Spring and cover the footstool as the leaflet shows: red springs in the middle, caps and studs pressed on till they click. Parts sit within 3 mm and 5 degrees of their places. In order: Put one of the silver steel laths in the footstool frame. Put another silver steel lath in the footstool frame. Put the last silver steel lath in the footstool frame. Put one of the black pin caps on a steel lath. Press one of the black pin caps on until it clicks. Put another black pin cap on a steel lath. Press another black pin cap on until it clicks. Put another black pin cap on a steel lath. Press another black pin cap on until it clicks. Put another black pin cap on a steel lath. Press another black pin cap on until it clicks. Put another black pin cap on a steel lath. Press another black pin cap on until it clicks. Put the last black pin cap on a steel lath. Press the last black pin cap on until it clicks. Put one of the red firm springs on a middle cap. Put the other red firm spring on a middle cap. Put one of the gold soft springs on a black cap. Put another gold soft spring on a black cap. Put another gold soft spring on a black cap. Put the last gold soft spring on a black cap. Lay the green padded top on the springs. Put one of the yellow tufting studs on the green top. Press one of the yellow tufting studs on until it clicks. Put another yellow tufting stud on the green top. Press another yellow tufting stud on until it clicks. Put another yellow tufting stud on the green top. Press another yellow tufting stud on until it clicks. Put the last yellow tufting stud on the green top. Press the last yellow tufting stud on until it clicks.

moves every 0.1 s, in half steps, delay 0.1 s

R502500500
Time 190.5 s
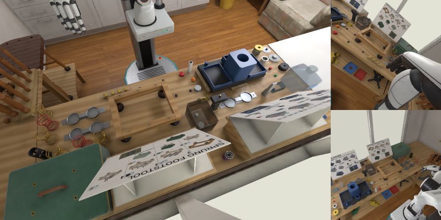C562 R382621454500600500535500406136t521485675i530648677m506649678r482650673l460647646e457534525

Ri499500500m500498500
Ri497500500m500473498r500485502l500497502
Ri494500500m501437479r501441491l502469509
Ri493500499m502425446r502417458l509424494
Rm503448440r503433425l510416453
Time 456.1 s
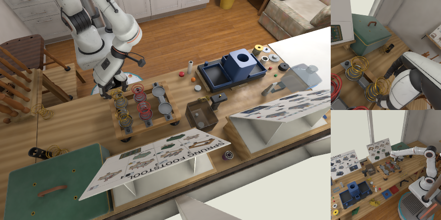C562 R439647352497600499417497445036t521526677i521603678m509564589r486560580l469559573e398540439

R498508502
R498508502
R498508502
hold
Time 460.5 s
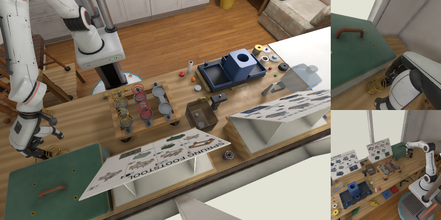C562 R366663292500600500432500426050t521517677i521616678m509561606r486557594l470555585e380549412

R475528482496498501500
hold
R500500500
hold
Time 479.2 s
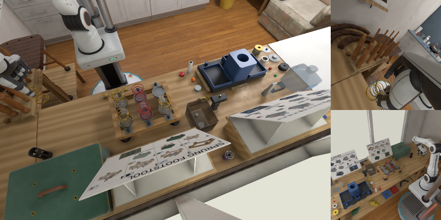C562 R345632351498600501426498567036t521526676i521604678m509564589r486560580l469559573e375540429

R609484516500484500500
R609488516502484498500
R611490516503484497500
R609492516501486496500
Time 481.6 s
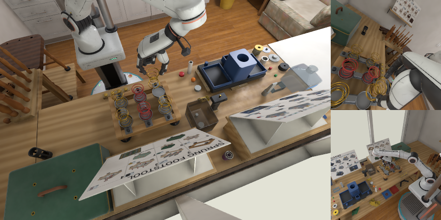C562 R485633370495600501400495500037t521526676i521604678m509564589r486560580l469559572e431562427

R516566501499488496500
R506544501
R500518500499498496500
hold
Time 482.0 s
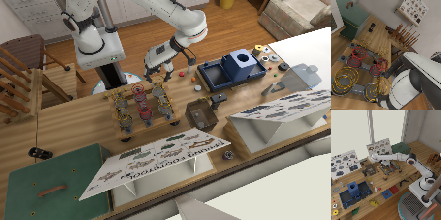C562 R489645370496600500400496494037t521526676i521604678m509564589r486560580l469559572e435566427

hold
R498498502
R496500499
R493502496
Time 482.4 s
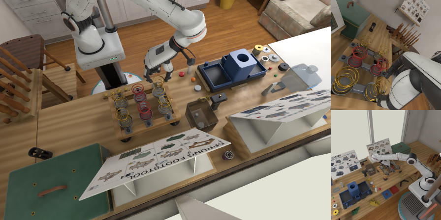C562 R489646370497600500400497494037t521526676i521604678m509564589r486560580l469559572e435565427

R493506496
R494506501
R496506501
R498506502
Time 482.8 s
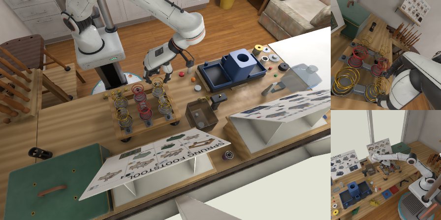C562 R488647369498600500400498494037t521526676i521604678m509564589r486560580l469559572e434565427

R498506502
R498506502
hold
R498500502
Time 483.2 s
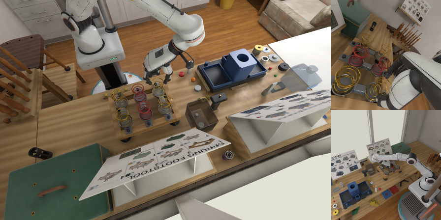C562 R488649369497600500400497494037t521526676i521604678m509564589r486560580l469559572e435565427

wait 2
Rt500507499i501493499r500501499
Rt500502500i500498500
Rt500499500i500501500r500499500
Rt500499500i500501500r500499500
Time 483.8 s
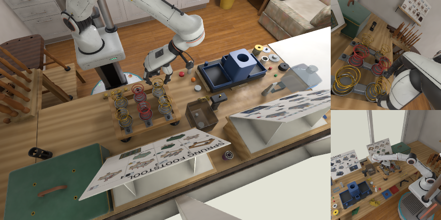C562 R488649369497600500400497494037t521526676i521604678m509564589r486561580l469559572e435565427

Rt500498500i500502500
Rt500498500i500502500
Rt500495500i500506500m500499503r500500502l500499502
Rt500491500i500510500m500499508r500499505
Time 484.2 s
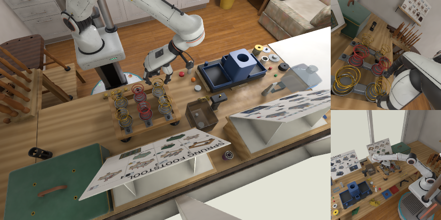C562 R488649369497600500400498494041t521524677i521607679m509564589r486560580l469559572e435565427

Rt500494500i500508500m500499508l501497507
Rt501497500m500500509r500498509l501499504
Rm500499507l501498507
Rm500499506r500499506l501499506
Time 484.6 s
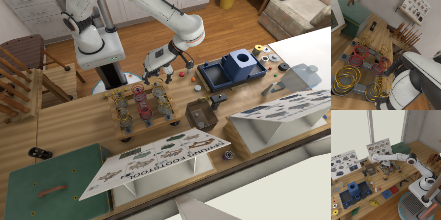C562 R488649369498600500400498494052t521517677i521616679m509563599r486558586l469557578e435565427

Rr500500503l501498504
Rm499500502r500500502l501500502
hold
Ri501499500m500500501r500500501
R496494501
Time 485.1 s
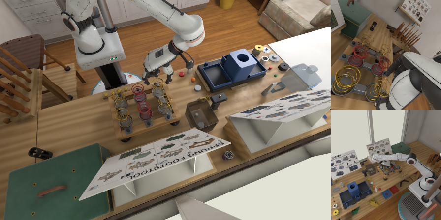C562 R488649369498600500400498494052t521516677i521617679m508562605r486557593l470555584e435565427

R496472501
R498454502
R498464502
R498490502
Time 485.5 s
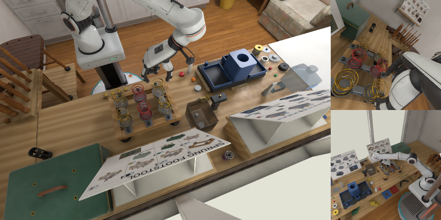C562 R488643369498600500400498494051t522516677i522616679m509562605r486557594l470555584e434564427

hold
hold
Ri500501500
Rt500497501i501505501m499500506
Rt500487502i504515502m498502529
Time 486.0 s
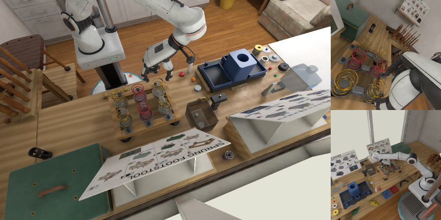C562 R488643369498600500400498494052t522516677i522616679m509562606r486557594l470555584e434564427

Rt500477500i507525500m498531558
Rt500475497i509524497m501577560
Rt500482497i507514497m502571536
Ri504506498m502550509
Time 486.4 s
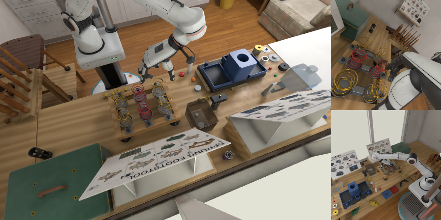C562 R488643369498600500400498494119t521490676i531644679m508616676r486557594l470555584e434564427

Rm501520500
Rm500510500
R495496497500498500500t500503501i501499500m500496500
R478484477500486502500t500508502i501493500m500488500
